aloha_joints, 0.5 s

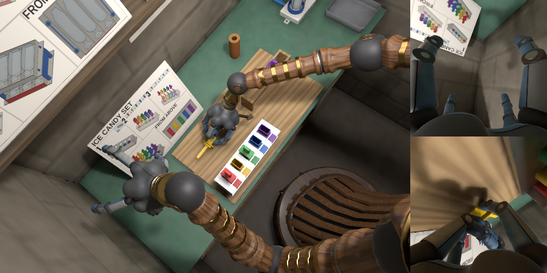R joints 0 45 -77 53 81 -50 -63, 625 271 34, -11 61 -79, -13 78 61, 0, tips 0 35 114, 19 -1 181, -1 -8 138, -25 -1 180. L joints 82 20 -53 137 9 -103 -18, 566 576 422, 59 40 -71, -80 12 -59, 195, tips 0 110 179, 110 0 179, 0 -110 179, -110 0 179. Torso joints 538. Base. Camera 271 431 1211, 31 -11 -94, -63 -77 -11
[1.435, 0.348, -0.922, 2.386, 0.161, -1.798, -0.307, 1.00, 0.000, 0.110, 0.179, 0.110, 0.000, 0.179, 0.000, -0.110, 0.179, -0.110, 0.000, 0.179, -0.004, 0.789, -1.338, 0.926, 1.417, -0.871, -1.098, 0.00, 0.000, 0.035, 0.114, 0.019, -0.001, 0.181, -0.001, -0.008, 0.138, -0.025, -0.001, 0.180, 0.538, 0.000, 0.000, 0.000]

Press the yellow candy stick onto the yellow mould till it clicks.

[1.434, 0.349, -0.921, 2.389, 0.162, -1.801, -0.306, 1.00, 0.000, 0.110, 0.179, 0.110, 0.000, 0.179, 0.000, -0.110, 0.179, -0.110, 0.000, 0.179, 0.165, 0.787, -1.379, 1.214, 1.357, -0.905, -0.919, 0.00, 0.000, 0.033, 0.115, 0.018, 0.000, 0.181, 0.000, -0.015, 0.127, -0.022, -0.001, 0.179, 0.538, 0.000, 0.000, 0.000]
